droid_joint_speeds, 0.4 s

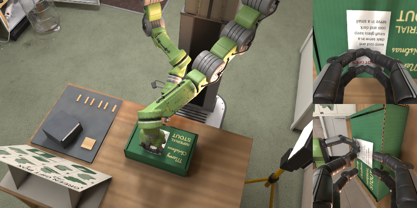R joints -42 -36 31 110 120 73 25, 463 -44 882, 85 1 -53, -53 0 -85, 28, tips 18 -22 146, 18 22 146, -18 22 146, -18 -22 147. L joints -24 39 27 29 46 -125 -22, 586 -43 850, -9 0 -100, 0 100 0, 0, tips 19 5 146, 18 -6 146, -18 -5 142, -18 6 142. Torso joints 684. Base. Camera 1058 147 1910, -53 -19 -83, -34 94 -1

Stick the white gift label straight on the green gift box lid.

[0.11, -0.11, 0.11, 0.15, -0.26, 0.35, 0.00, 0.73, 0.000, -0.013, -0.001, 0.000, 0.009, 0.000, 0.000, 0.014, 0.000, 0.000, -0.013, 0.000, -0.06, -0.52, 0.47, 0.47, 0.03, -0.24, 0.21, 1.00, 0.000, -0.004, 0.001, 0.000, 0.003, -0.001, 0.000, 0.003, -0.003, 0.000, -0.005, -0.003, 0.000, 0.000, 0.000, 0.000]
